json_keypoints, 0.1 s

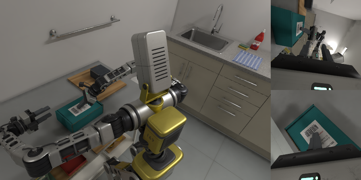R 405 217 854, 20 62 -76, 95 -30 0, 0. L 365 400 946, 21 -98 0, 0 0 100, 40. Base. Camera -365 530 1676, 55 -55 -63, -62 -77 13
{"right": {"points": [381.8, 142.9, 945.2, 395.7, 220.0, 853.8, 414.8, 213.9, 853.8]}, "left": {"points": [339.6, 517.0, 946.0, 365.4, 399.8, 976.1, 365.1, 399.7, 916.1]}, "base": [0.0, 0.0, 0.000]}

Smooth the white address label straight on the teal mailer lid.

{"right": {"points": [379.5, 155.0, 955.4, 393.1, 231.8, 863.7, 412.2, 225.8, 863.6]}, "left": {"points": [339.6, 517.1, 945.9, 365.1, 400.0, 976.6, 364.9, 399.6, 916.6]}}
